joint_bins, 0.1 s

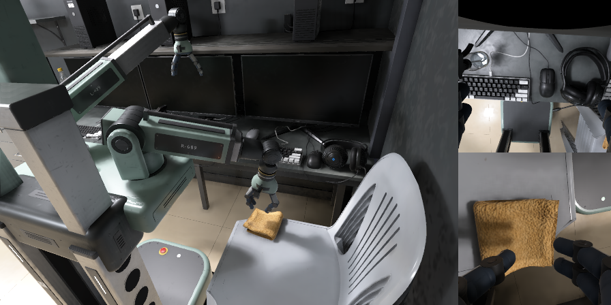R joints 69 74 4 3 -83 -153, 193 -510 752, -1 17 -99, 11 98 16, 39, tips 0 -28 146, 12 27 147, -12 27 147. L joints -20 111 248 0 -111 110, 634 -44 1112, 0 0 -100, 0 -100 0, 126, tips 0 75 145, 12 -74 147, -12 -74 147. Torso joints 603. Camera -469 -697 1433, 77 34 -54, 34 -93 -9

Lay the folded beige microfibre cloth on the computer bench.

131 127 139 129 130 124 81 128 128 128 128 128 128 128 128 128 128 128 128 128 128 128 255 128 128 128 128 128 128 128 128 128 128
